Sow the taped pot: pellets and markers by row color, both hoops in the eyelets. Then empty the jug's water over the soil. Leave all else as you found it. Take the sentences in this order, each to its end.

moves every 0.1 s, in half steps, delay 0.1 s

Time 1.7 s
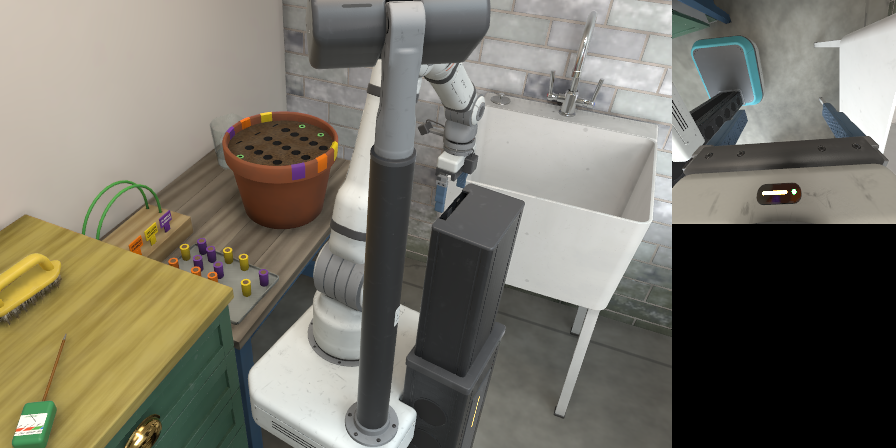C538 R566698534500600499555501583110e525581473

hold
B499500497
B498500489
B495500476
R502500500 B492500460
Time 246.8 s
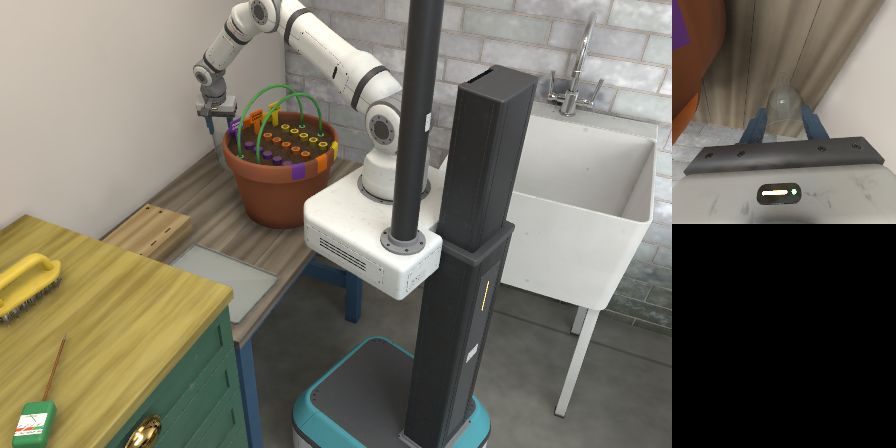C538 R412721654501597524400500506050e464606591

R501416492
R501442496
R500466498
R500486500
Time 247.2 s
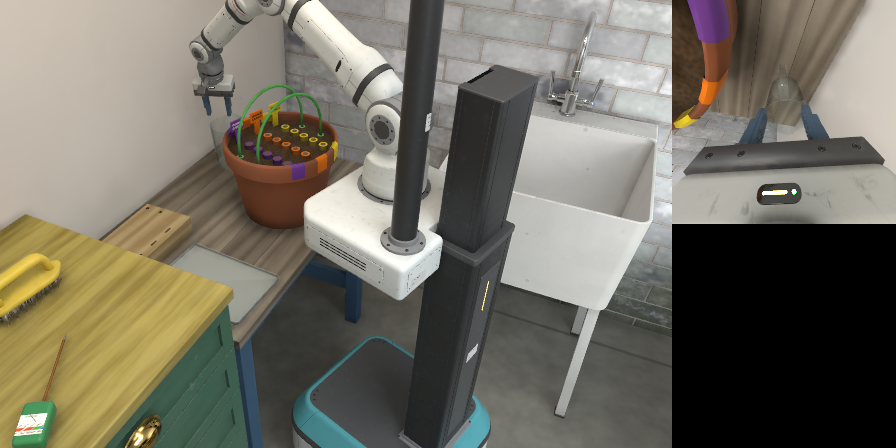C538 R412706653501597524400500506050e467595587

hold
hold
R500500500
hold
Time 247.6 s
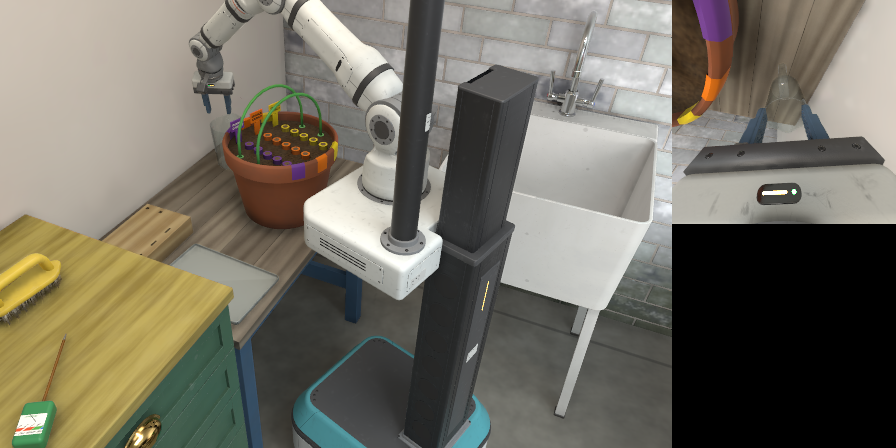C538 R412705653501597524400500506050e468594587

hold
hold
hold
hold
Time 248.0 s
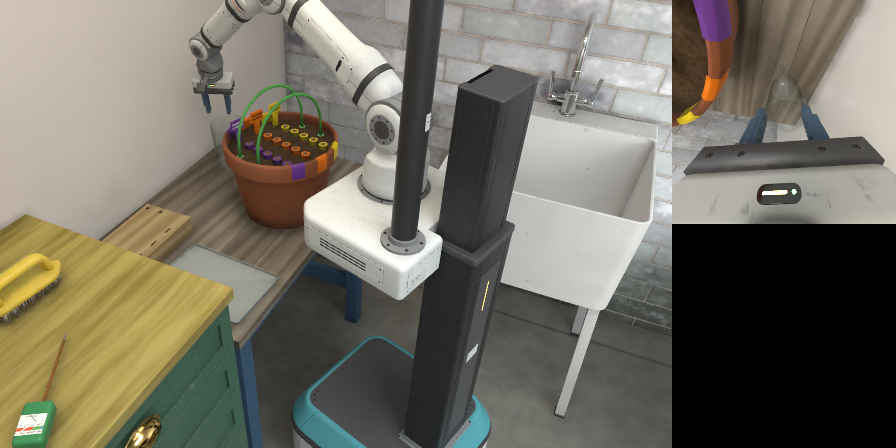C538 R412705653501597524400500506050e468594587

hold
hold
hold
hold
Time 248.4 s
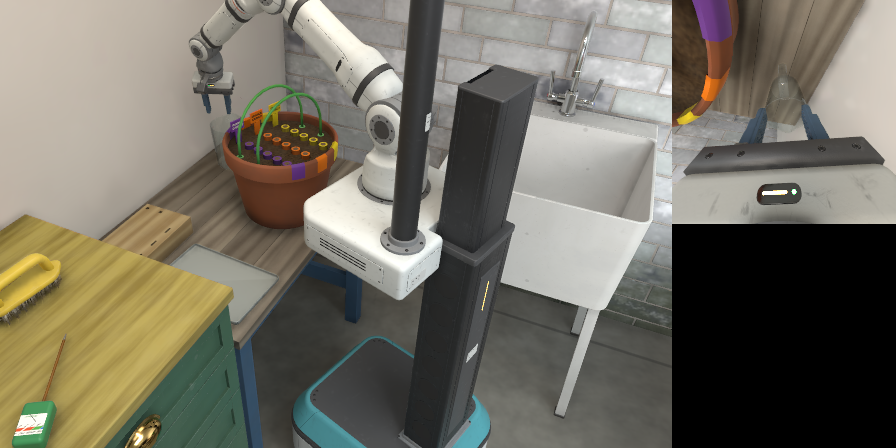C538 R412705653501597524400500506050e468594587

hold
hold
hold
hold
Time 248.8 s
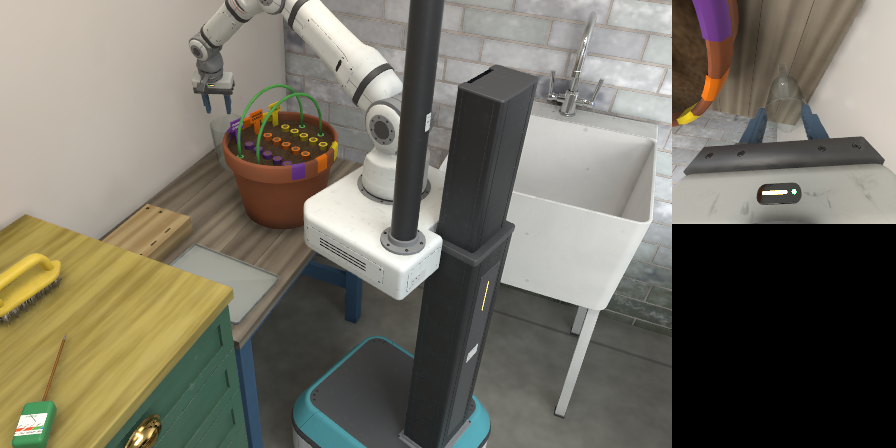C538 R412705653501597524400500506050e468594587

done
